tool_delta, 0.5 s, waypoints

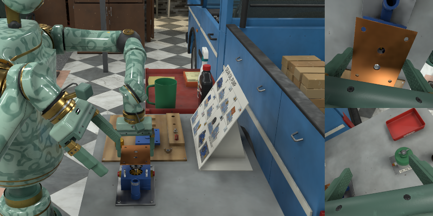R -109 418 718, 68 73 0, -12 12 -99, 110. L -81 657 1127, 2 100 1, -100 2 -4, 96. Base. Camera 763, 0 40 92, 100 -1 0

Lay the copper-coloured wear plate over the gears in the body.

R500500500 L500501512500500500490
